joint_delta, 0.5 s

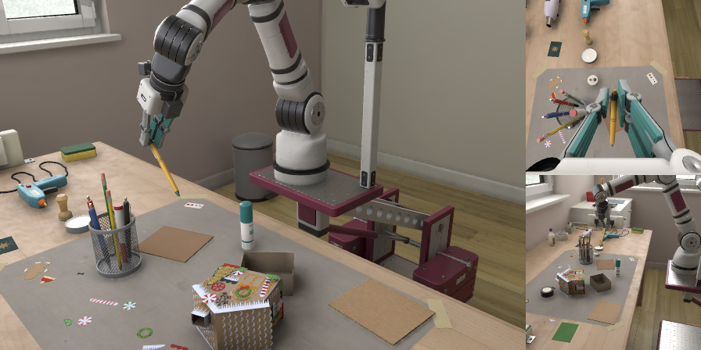R joints -10 22 15 91 -38 84 -57, 797 49 250, 3 -56 -83, -100 -2 -3, 13. Torso joints 353. Camera 1240 943 546, -59 -71 -37, -76 65 -4

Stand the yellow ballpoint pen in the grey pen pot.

R382517487494179520436495
